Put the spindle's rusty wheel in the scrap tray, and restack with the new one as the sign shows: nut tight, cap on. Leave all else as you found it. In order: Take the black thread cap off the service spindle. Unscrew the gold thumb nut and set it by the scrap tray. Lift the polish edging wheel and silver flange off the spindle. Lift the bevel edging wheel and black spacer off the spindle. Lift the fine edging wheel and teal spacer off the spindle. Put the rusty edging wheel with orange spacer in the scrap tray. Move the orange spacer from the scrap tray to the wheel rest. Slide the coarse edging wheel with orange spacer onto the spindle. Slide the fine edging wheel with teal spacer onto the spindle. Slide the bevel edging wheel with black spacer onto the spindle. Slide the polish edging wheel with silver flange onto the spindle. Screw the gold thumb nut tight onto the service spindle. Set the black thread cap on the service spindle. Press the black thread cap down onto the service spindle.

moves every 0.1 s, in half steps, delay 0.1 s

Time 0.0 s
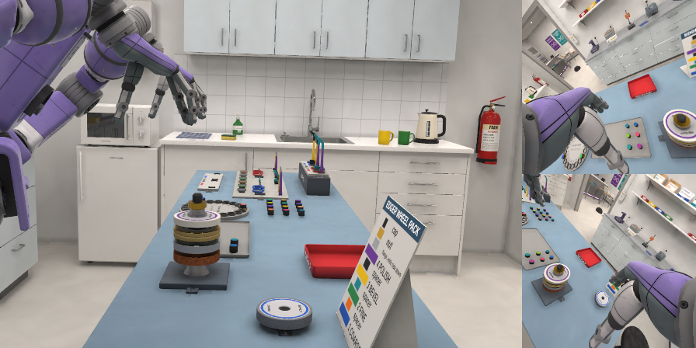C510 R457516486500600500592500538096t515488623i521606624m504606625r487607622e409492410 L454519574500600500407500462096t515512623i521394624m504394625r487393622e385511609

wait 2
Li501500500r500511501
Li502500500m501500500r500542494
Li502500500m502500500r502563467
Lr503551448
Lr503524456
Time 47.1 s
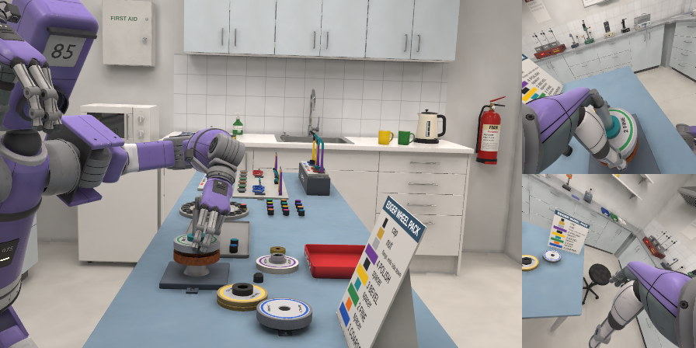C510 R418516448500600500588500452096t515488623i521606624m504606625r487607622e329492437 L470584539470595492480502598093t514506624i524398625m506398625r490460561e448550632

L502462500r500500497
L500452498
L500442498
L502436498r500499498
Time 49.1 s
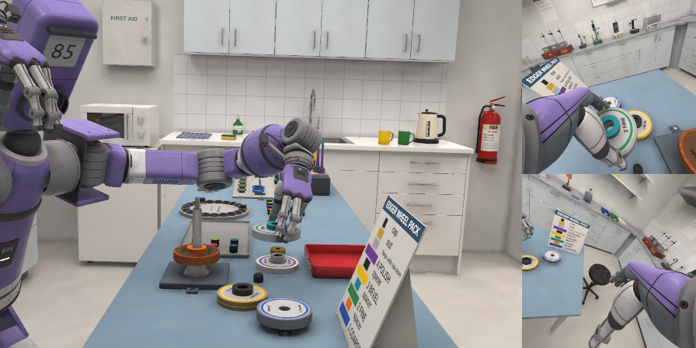C510 R418516448500600500588500452096t515488623i521606624m504606625r487607622e329493437 L516578525469595492481502598093t514505624i524398625m506398625r490458556e475557596

L562586480500500498500
L547586486
L529578492
L514564496
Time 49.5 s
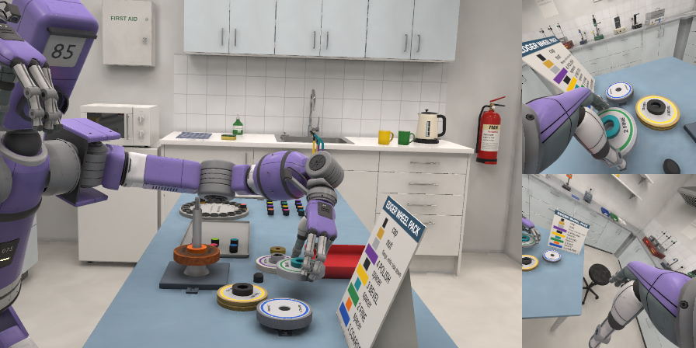C510 R418516448500600500588500452096t515488623i521606624m504606625r487607622e329493437 L527597522469595492481502598093t514505624i524398625m506398625r490458556e477562586

L504544500
L500526500
L500512500
hold
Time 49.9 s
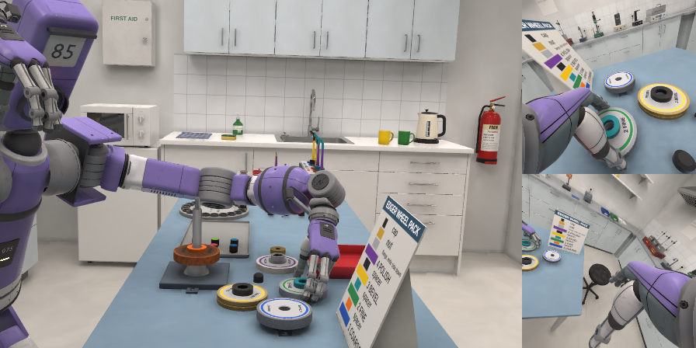C510 R418516448500600500588500452096t515488623i521606624m504606625r487607622e329492437 L527602522470595492481502598093t515505624i524398625m506398625r490458556e476565585

hold
L500504500t501479502i500511503m500511501
Lt500501500i500501500m500501500
Li500499500m500499500
L498502500t500501500i500499500m500498500
L498486500t500500501i500498499m500497500
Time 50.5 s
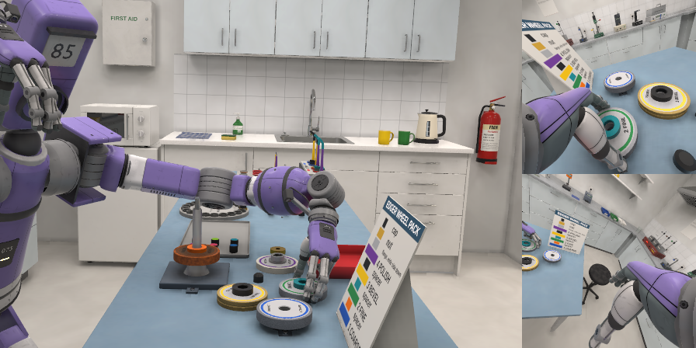C510 R418516448500600500588500452096t515488623i521606624m504606625r487607622e329493437 L527603522470595492480502598096t515509624i524395625m506397625r490458556e476565585

L498468500t500501500i500498499m500497500
L490446503t500502499i500497499
L475438509t500502499i500496499r500501504
L448436516i500497499r500501505e485482560
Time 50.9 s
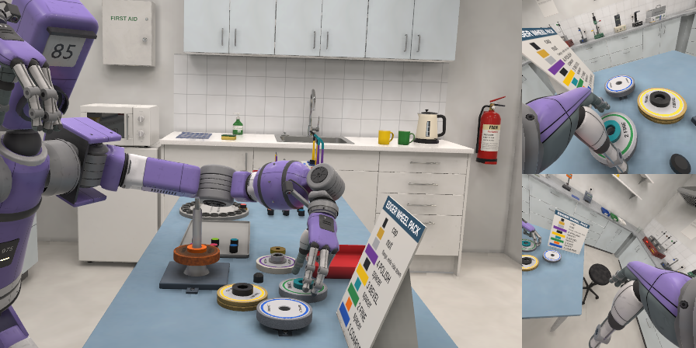C510 R418516448500600500588500452096t515488623i521606624m504606625r487607622e329493437 L525595522470595492480502598096t515511623i524395625m506394625r490458556e476562588

L420448524t500501500r500501505e476484582
L405460530498500502500r500501505
L397466533499500504500r500501505
L397476533t501501500
